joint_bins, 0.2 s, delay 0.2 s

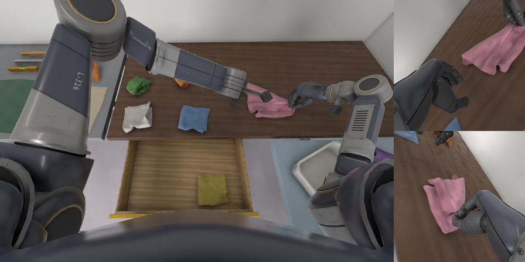R joints 68 42 -43 76 66 -86 -61, 494 -400 862, 7 6 -100, 75 65 9, 0, tips 17 42 125, 22 49 125, 8 52 127, -13 47 121, -28 49 109. L joints -11 100 -124 79 61 -45 87, 500 -156 898, 5 -3 -100, -90 43 -6, 34, tips 15 -22 124, 21 -71 125, 4 -71 125, -12 -72 121, -27 -73 109. Torso joints 571. Base. Head 0 63. Camera 97 -2 1412, 45 0 -89, 0 -100 0

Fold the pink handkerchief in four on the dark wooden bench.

128 128 128 128 128 128 128 0 128 128 128 128 128 128 128 128 128 128 128 128 128 128 128 120 123 130 116 136 122 124 91 128 128 128 128 128 128 128 128 128 128 128 128 128 128 128 128 128 128 128 128 128
